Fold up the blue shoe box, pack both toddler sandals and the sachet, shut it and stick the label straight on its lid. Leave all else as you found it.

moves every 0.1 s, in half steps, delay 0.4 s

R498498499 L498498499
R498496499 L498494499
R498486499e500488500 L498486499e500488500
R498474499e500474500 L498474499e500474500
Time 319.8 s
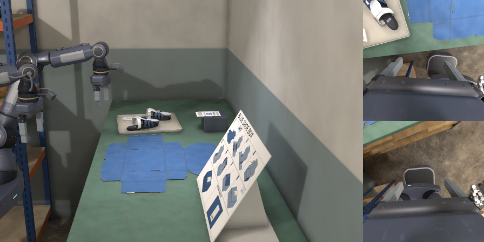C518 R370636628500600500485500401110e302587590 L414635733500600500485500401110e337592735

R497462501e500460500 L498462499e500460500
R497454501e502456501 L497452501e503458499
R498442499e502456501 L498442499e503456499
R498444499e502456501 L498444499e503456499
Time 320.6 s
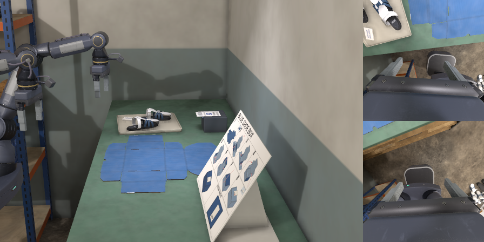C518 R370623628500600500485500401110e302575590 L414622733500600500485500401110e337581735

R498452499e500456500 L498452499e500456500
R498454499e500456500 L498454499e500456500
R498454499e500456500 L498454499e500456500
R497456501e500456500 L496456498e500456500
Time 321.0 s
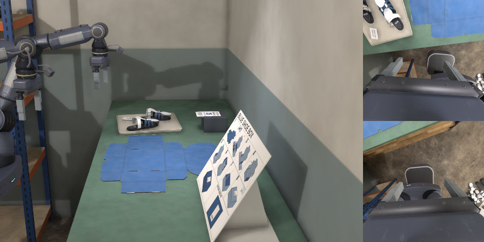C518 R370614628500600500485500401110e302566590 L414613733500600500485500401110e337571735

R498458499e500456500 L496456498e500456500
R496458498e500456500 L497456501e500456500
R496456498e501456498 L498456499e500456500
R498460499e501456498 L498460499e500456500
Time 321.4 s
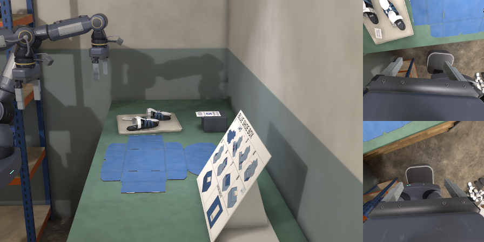C518 R370604628500600500485500401110e302556590 L414604733500600500485500401110e337562735

R498470499e500460500 L498470499e497460501
R498486499e500476500 L497484501e499476502
hold
L498498499
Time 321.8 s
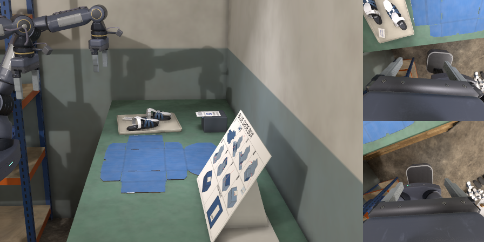C518 R370596628500600500485500401110e302547590 L414595733500600500485500401110e337553735

hold
hold
hold
B505500505
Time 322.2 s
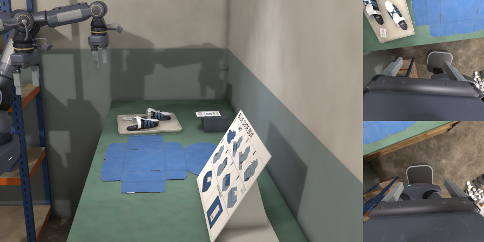C518 R370594628500600500485500401110e302544590 L414593733500600500485500401110e337550735

B517501518
B533502534
B547503546
B553504553
B552504553
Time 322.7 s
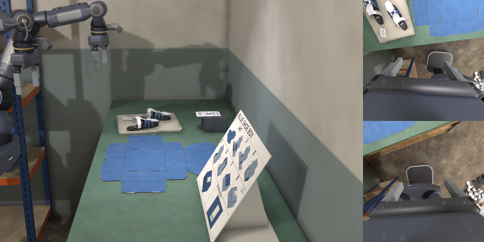C518 R371594629500600500486500401110e306544590 L414593734500600500486500401110e338550736

B543504544
B529502530
B513501514
hold
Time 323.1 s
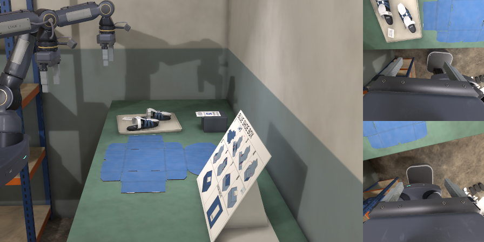C518 R395594640500600500500500400110e337544593 L424593750500600500500500400110e348550742

hold
hold
hold
hold
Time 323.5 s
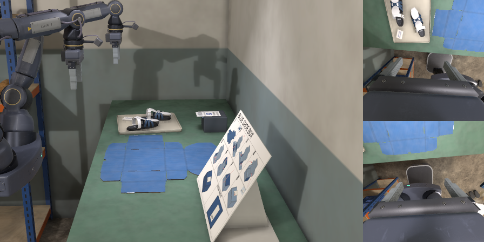C518 R406594648500600500507500400110e348544595 L426593759500600500507500400110e350550745

hold
hold
E490505
E465515
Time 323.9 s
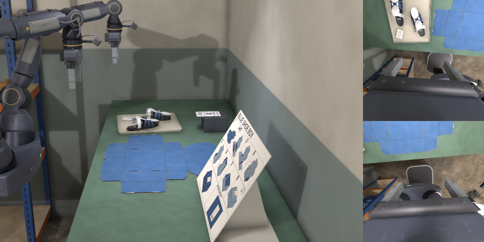C518 R406594648500600500507500400110e348544596 L427593759500600500507500400110e351550745

E432530
E406541
E397545
E411539
